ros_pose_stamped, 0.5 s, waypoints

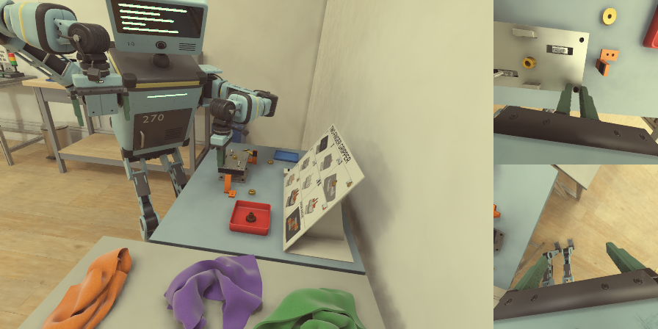R 407 -288 293, 0 0 -100, 0 -100 0, 110. L 476 71 92, 0 0 -100, 61 -79 0, 16. Base. Camera 1218 -418 531, -69 57 -45, 61 79 7
right_pose: {position: {x: 0.4075, y: -0.2880, z: 0.2930}, orientation: {x: -1.000, y: 0.000, z: -0.001, w: 0.000}}
right_gripper: {position: 0.1100}
left_pose: {position: {x: 0.4763, y: 0.0708, z: 0.0922}, orientation: {x: -0.947, y: -0.322, z: 0.001, w: 0.001}}
left_gripper: {position: 0.0157}
base: {forward: 0.0000, left: 0.0000, turn_left: 0.000}

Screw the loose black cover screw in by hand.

right_pose: {position: {x: 0.4074, y: -0.2880, z: 0.2932}, orientation: {x: -1.000, y: 0.000, z: -0.001, w: 0.000}}
left_pose: {position: {x: 0.4762, y: 0.0709, z: 0.0920}, orientation: {x: -0.829, y: -0.559, z: 0.000, w: 0.002}}
left_gripper: {position: 0.0020}
base: {forward: 0.0000, left: -0.0002, turn_left: 0.000}
